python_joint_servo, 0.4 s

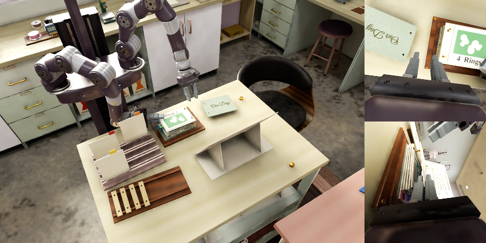R joints -44 63 31 94 -23 -95 86, 362 223 61, 39 92 -3, 0 3 100, 7. L joints 49 13 33 120 -77 -18 -146, 337 405 100, 43 3 -90, 6 -100 -1, 30. Torso joints 772. Base. Camera 1259 -17 1011, -64 25 -73, 41 91 -6
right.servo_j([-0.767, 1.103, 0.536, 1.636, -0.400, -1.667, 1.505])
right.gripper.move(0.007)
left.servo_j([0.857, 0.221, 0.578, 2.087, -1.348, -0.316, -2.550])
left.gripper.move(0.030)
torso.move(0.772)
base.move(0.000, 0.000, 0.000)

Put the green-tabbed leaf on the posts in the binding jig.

right.servo_j([-0.771, 1.081, 0.531, 1.657, -0.390, -1.602, 1.475])
right.gripper.move(0.000)
